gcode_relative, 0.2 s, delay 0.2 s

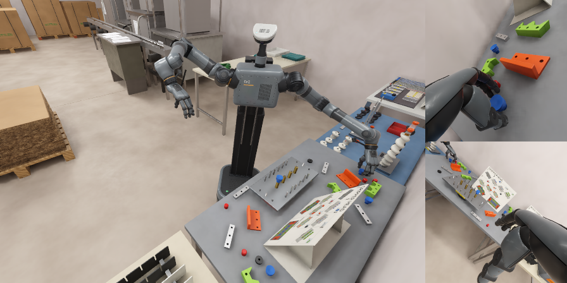R 452 -380 406, 1 0 -100, 58 82 1, 96, tips 17 -13 122, 29 106 123, 6 107 125, -18 107 121. L 330 695 34, 0 0 -100, -100 -5 0, 48, tips 17 -14 124, 26 -79 125, 6 -79 125, -13 -40 67. Base. Camera 1324 -111 898, -79 -10 -61, -15 99 2

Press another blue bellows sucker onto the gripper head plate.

T2 G91 G1 X0.0 Y0.0 Z0.0 A0.0 B0.0 C0.0 S35.9
T2 M100 (thumb) 0.0 -1.4 0.0
T2 M100 (index) -0.2 2.1 0.0
T2 M100 (middle) 0.0 2.2 0.0
